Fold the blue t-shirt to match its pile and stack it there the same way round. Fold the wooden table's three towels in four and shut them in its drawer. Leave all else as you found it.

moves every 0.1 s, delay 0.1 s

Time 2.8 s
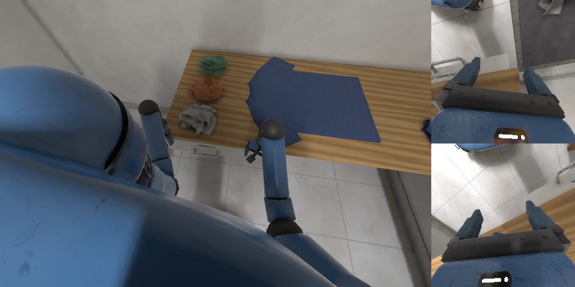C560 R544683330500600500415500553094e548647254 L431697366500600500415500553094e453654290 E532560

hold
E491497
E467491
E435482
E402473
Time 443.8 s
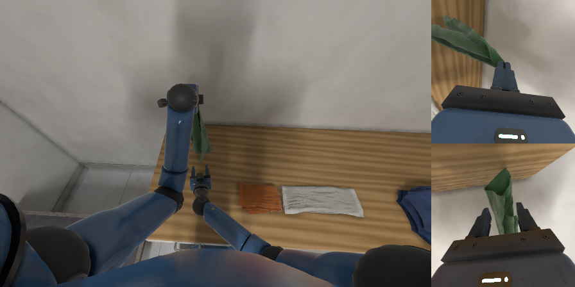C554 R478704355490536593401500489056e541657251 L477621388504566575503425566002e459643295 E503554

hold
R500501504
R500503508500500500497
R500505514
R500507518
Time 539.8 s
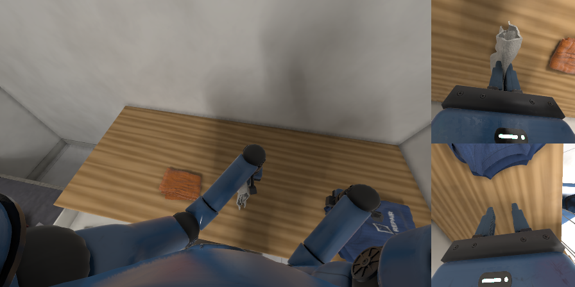C554 R613687298516598512466517407038e550658239 L531685328503600503402502520010e473649274 E503554

L486485510505500496500
L486489509504500496500
L489493507503500497500
L494497504
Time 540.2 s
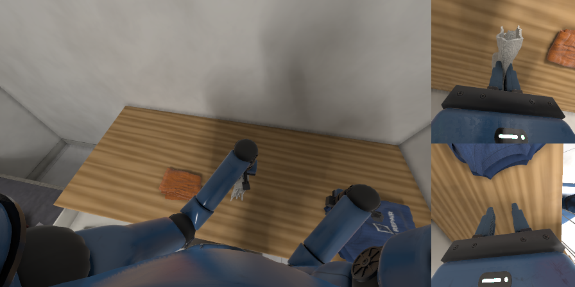C554 R613687298516598512466517407038e550658239 L525678332509599509402507520010e469651273 E503554

L498499502501500499500
hold
hold
hold
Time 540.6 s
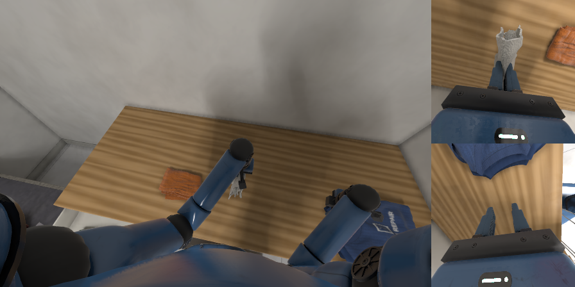C554 R613687298516598512466517407038e550658239 L524678333510599511402508520010e468651273 E503554

hold
hold
hold
hold
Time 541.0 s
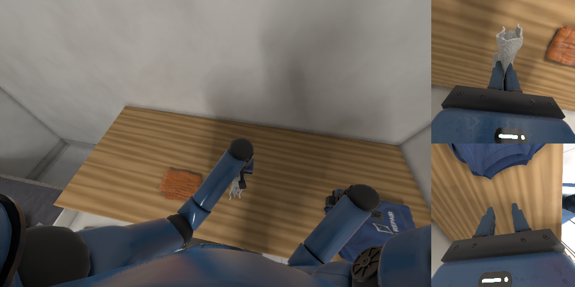C554 R613687298516598512466517407038e550658239 L524678333510599511402508520010e468651273 E503554

hold
hold
hold
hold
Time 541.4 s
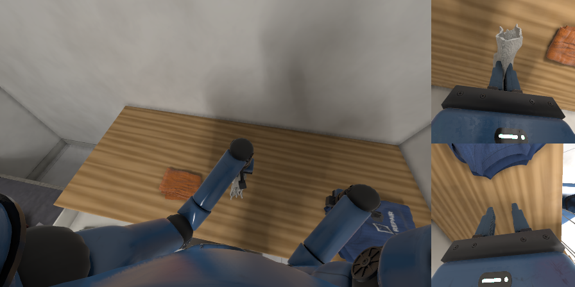C554 R613687298516598512466517407038e550658239 L524678333510599511402508520010e468651273 E503554

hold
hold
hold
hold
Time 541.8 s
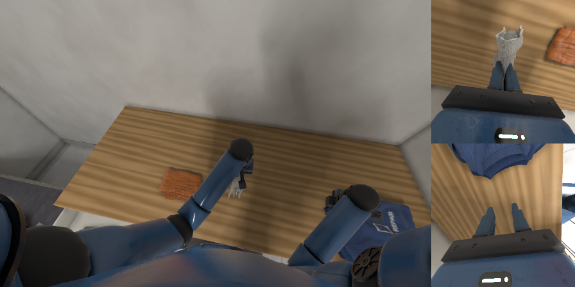C554 R613687298516598512466517407038e550658239 L524678333510599511402508520010e468651273 E503554

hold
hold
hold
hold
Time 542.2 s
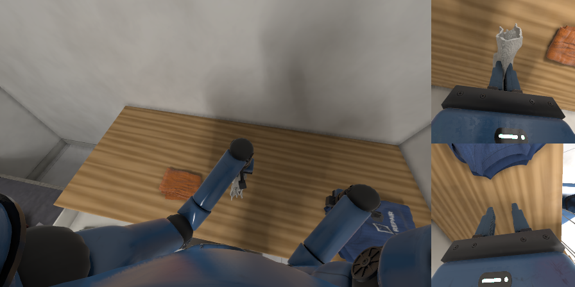C554 R613687298516598512466517407038e550658239 L524678333510599511402508520010e468651273 E503554

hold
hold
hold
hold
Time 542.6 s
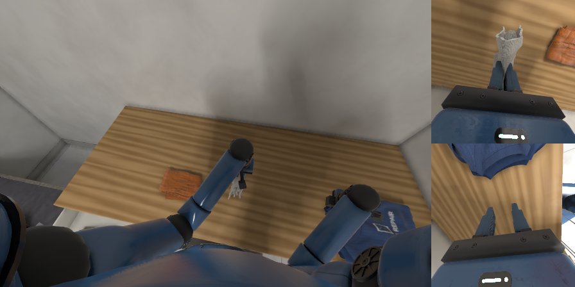C554 R613687298516598512466517407038e550658239 L524678333510599511402508520010e468651273 E503554

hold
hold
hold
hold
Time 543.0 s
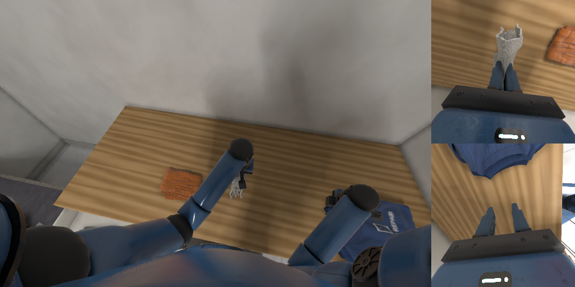C554 R613687298516598512466517407038e550658239 L524678333510599511402508520010e468651273 E503554

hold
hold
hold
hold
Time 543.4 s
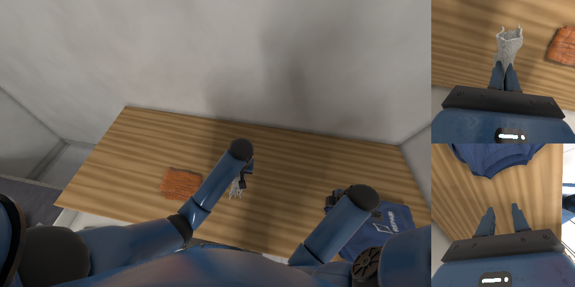C554 R613687298516598512466517407038e550658239 L524678333510599511402508520010e468651273 E503554

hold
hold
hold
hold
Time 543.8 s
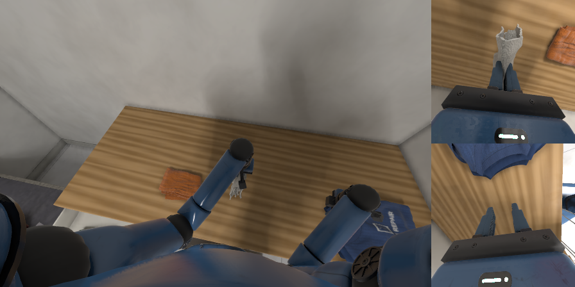C554 R613687298516598512466517407038e550658239 L524678333510599511402508520010e468651273 E503554

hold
L494499504
L487498508501501500500
L479497512502501500500
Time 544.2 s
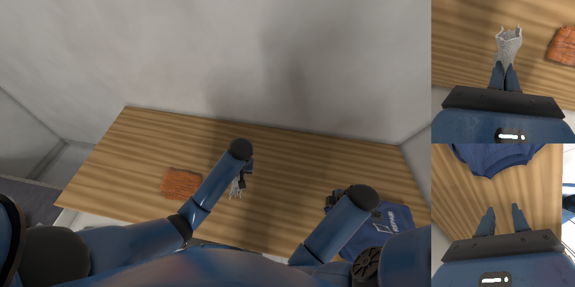C554 R613687298516598512466517407038e550658239 L523677334510599511402508520010e468651273 E503554

L473497516502500500500
L469498518502500500500
L467497519503500500500
L466497519503500501500
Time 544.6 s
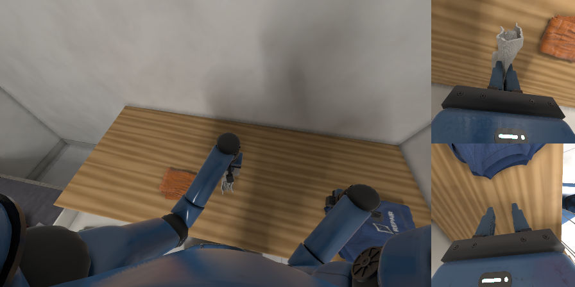C554 R613687298516598512466517407038e550658239 L512676340510599513403507521010e463652274 E503554

L466497517502500501500
L465498516502500501500
L465498514502500501500
L464498513
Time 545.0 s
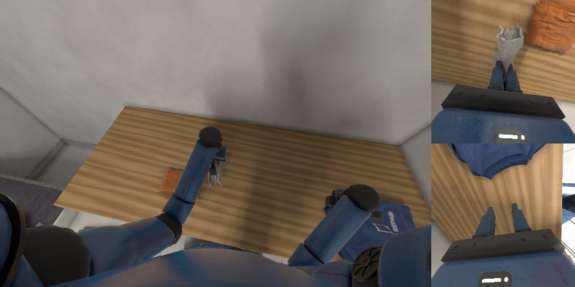C554 R613687298516598512466517407038e550658239 L497675348509598517402505521010e458653274 E503554

L463498511501500501500
L463499509501499502500
L463499508501499503500
L462500507
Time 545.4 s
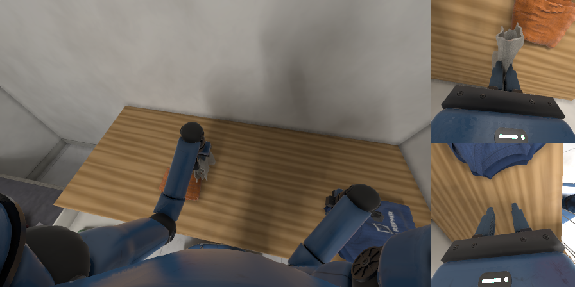C554 R613687298516598512466517407038e550658239 L481675353507598519402503521010e454653275 E503554

L462500506500500502500
L461500506500499503500
L461499506500499504500
L460499506500499504500
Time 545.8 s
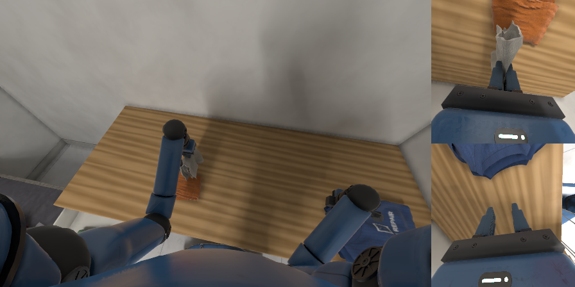C554 R613687298516598512466517407038e550658239 L464675356504598519402500520009e449654275 E503554

L460499506499499504500
L460500505499499504500
L461500504500498503500
L461499504500498503500
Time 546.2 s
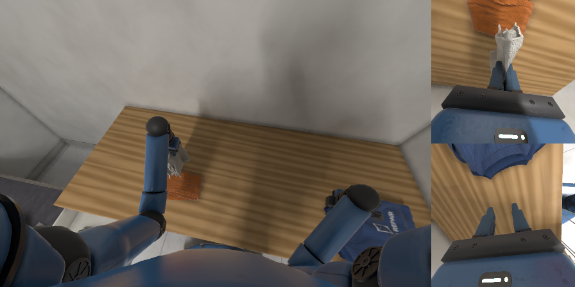C554 R613687298516598512466517407038e550658239 L446675359499598518402496519009e445653277 E503554

L461499504499498504500
L462499503
L463499503500499503500
L464500503499499503500
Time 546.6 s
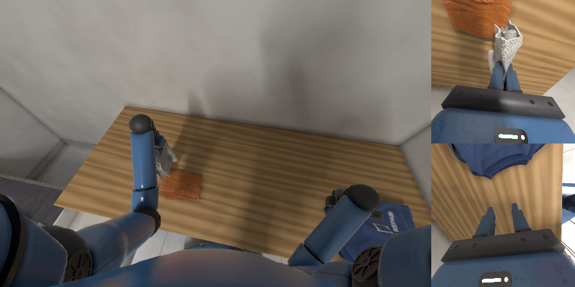C554 R613687298516598512466517407038e550658239 L429675361495599517402492517009e440652280 E503554

L464499502499498502500
L464499500499498502500
L464500497499499502500
L464500494498499502500
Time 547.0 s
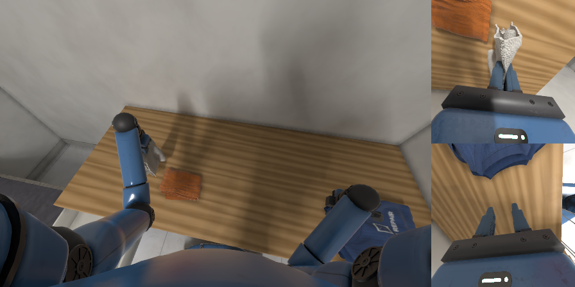C554 R613687298516598512466517407038e550658239 L413675362492599515402490515009e435651282 E503554

L463499491498498502500
L463499489498498502500
L463500487498498502500
L463500484498498502500
